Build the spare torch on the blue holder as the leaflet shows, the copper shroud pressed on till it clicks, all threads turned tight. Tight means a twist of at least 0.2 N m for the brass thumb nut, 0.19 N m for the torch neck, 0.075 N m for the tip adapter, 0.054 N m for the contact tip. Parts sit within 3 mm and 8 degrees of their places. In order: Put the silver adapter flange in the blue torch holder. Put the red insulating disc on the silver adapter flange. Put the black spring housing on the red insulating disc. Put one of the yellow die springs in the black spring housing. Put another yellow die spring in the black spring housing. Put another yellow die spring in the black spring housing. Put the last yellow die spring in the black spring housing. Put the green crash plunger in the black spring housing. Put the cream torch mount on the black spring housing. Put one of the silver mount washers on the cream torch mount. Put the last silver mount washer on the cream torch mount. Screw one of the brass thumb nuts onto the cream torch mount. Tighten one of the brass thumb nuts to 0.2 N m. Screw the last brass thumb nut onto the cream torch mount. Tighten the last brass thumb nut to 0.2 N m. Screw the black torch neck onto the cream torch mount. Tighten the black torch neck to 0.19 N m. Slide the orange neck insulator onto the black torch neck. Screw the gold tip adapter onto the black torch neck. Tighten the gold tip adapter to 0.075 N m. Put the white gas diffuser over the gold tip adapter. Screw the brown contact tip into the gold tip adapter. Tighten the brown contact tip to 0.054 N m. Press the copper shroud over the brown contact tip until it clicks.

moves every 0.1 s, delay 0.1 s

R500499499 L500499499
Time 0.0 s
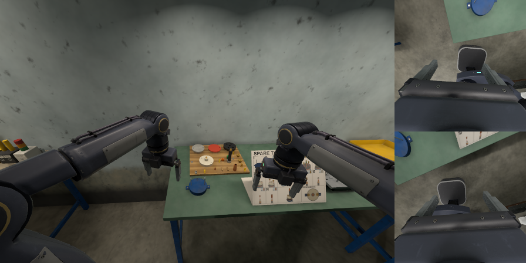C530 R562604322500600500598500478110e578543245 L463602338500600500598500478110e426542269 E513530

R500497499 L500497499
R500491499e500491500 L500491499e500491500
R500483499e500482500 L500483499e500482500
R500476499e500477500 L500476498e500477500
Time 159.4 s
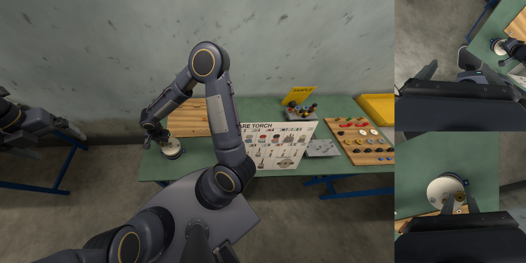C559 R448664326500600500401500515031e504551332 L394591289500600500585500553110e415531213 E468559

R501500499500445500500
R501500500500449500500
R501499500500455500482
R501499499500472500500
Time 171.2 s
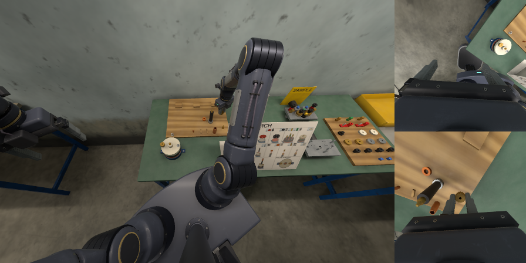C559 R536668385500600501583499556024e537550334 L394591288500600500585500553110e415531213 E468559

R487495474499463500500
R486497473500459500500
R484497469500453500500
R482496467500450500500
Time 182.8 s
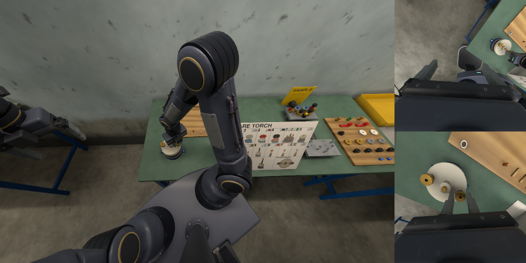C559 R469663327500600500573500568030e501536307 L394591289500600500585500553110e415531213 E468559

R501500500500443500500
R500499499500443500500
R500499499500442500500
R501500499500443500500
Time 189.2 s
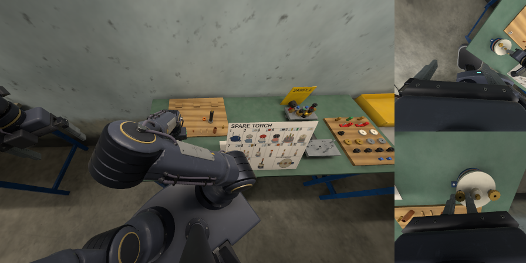C559 R469664327500600500400500491023e466553269 L394591289500600500585500553110e415531214 E468559

R501500500500499500510
R501500500500499500507
hold
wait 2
R501499499500500500500
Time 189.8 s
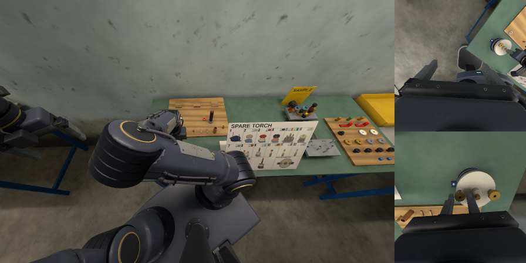C559 R469664327500600500400500490030e466552269 L394591289500600500585500553110e415531214 E468559

R502499499500499500500
R502500498500485500500e497504497
R502500498500468500500e500500500
R501500499500455500500
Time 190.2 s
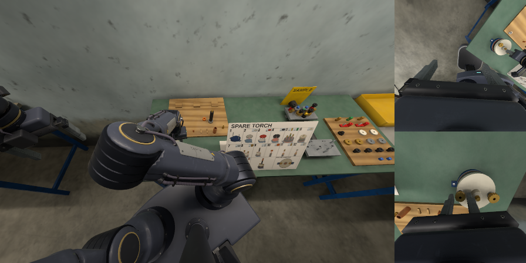C559 R469664327500600500403500476030e466553269 L394591289500600500585500553110e415531213 E468559

R502500499500447500500
R501500500500443500500e522479523
R501499500500442500500
R501499500500443500500
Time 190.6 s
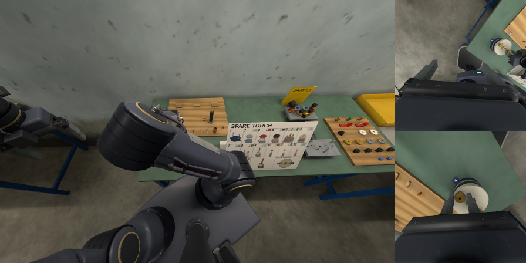C559 R469664327500600500447500415030e471547275 L394591289500600500585500553110e415531213 E468559

R501499499500443500500
R501499499500443500500
R501499500500443500500
R501500500499444500500
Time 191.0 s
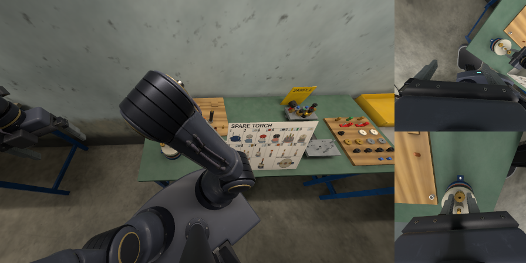C559 R469664327500600501528500404030e480540284 L394590289500600500585500553110e415531213 E468559

R501500500499443500500
R501499500500443500500
R501499499500443501500
R501499499500444500500
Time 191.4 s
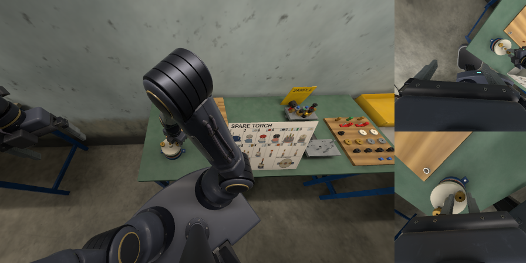C559 R469664327500600500590500456030e488537293 L394590289500600500585500553110e415531213 E468559

R501500500500443500500
R501500500500442500500
R501499499500443500500
R501499499500443500500
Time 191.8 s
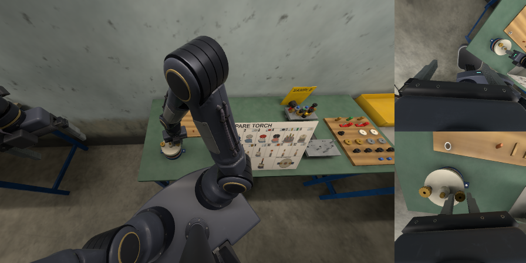C559 R469664327500600500593500538030e496536301 L394590289500600500585500553110e415531213 E468559

R501499499500444500500
R501500500500443500500
R501500500500443500500
R501500499500444500500
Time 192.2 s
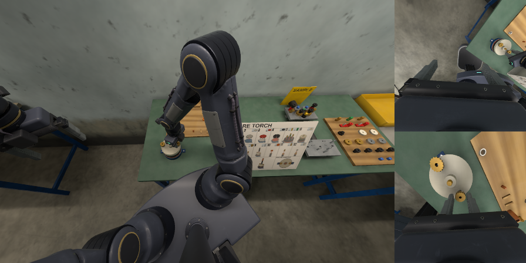C559 R469664327500600500534500594030e502536308 L394590289500600500585500553110e415531213 E468559

R500499499500444500500e511503513
R500499499500444500500
R501499499500443500500
R501500500500444500500
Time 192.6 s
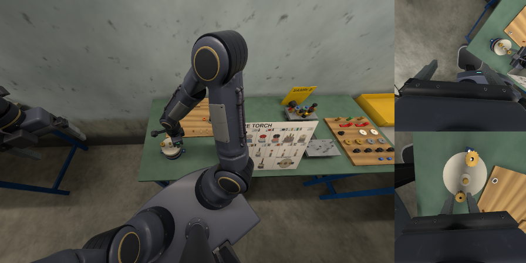C559 R469664327500600500463500593030e507538315 L394590289500600500585500553110e415531213 E468559

R501500500500444500500
R501499499500448500500
R501499499500452500482
R501500499500469501500
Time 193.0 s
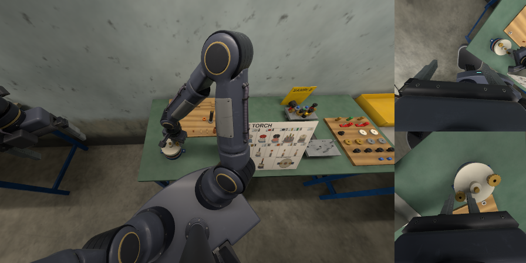C559 R469664327501600500404501529030e513540321 L394590289500600500585500553110e415531213 E468559

R500500500500487501500
hold
hold
hold
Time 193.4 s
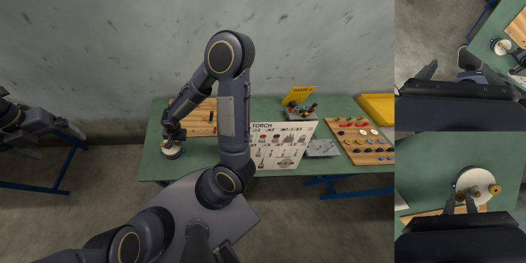C559 R469664327500600500400500509024e514541323 L394590289500600500585500553110e415531213 E468559

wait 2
R501499499500518500500
R501500499500536500500
R501500499500548500500
R501500499500554500500
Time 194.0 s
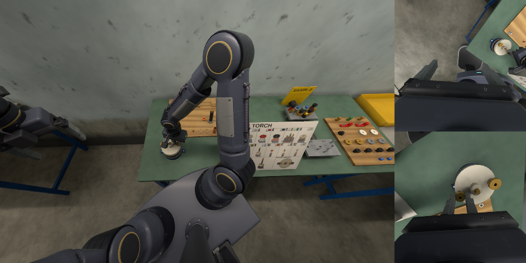C559 R469664327500600500406500534024e513540321 L394590289500600500585500553110e415531213 E468559

R501500499500557500500e484494483
R501500499500558500500
R501500499500557499500
R501500499500558500500
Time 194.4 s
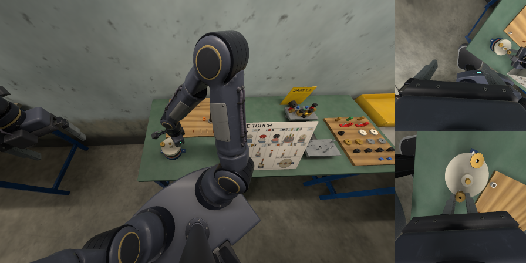C559 R469664327500600500460500592024e507538315 L394591289500600500585500553110e415531213 E468559

R501500499500557500500
R501500499500557500500
R501500499499556500500
R501500499499556500500
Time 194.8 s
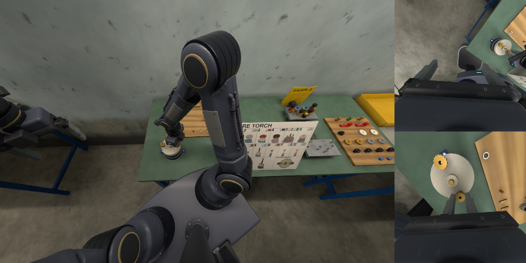C559 R469664327500600500543500590024e502536308 L394591289500600500585500553110e415531213 E468559

R501500499500558500500
R501500499500556500500
R501500499500553500500
R501500499500546500500
